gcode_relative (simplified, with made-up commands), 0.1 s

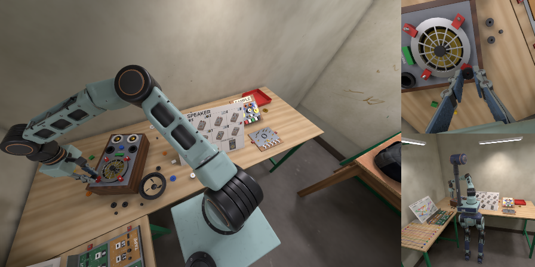R 380 458 969, 0 0 -100, -96 28 0, 23. Base. Head -24 52. Camera -12 104 1549, 56 -25 -79, -41 -91 0

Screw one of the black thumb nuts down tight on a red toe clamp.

G91 G1 X0.2 Y-0.2 Z-1.0 A0.1 B0.0 C0.1 S12.6
